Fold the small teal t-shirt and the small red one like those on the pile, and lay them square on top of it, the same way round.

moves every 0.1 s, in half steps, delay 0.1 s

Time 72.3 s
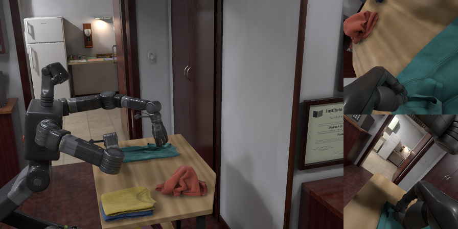C517 R404701733491588546483453587000t515535623i521548625m508547624r488547622l472549610e429667614 L478696727509591541482461590000t516460625i522448626m505454625r488453622l472451609e404637764

R498506498 L499524492506504501500
hold
L498498502
hold
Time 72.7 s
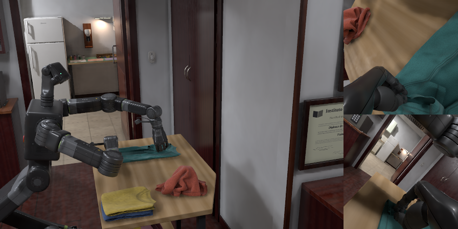C517 R404702733490587548483451585000t515535623i521548625m508547624r488547622l472549610e429668613 L478700726509589544484457589000t515459625i522448626m505454625r488453622l472451609e405638762

hold
R498498500
hold
L498498502
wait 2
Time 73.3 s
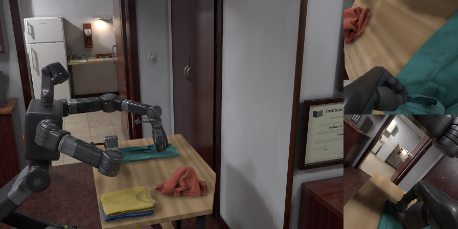C517 R404702733490587548483451585000t515535623i521548625m508547624r488547622l472549610e429668613 L479700726509589544484458589000t515459625i522448626m505454625r488453622l472451609e405639762

hold
hold
hold
hold
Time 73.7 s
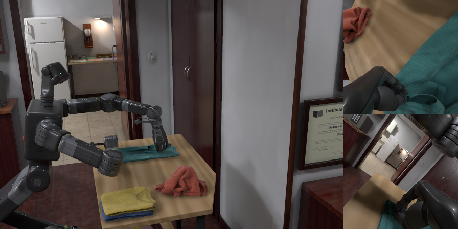C517 R404702733490587548483451585000t515535623i521548625m508547624r488547622l472549610e429668613 L479700726509589544484458589000t516458624i522447626m505454625r488453622l472451609e405639762

Lt505461477
hold
hold
hold
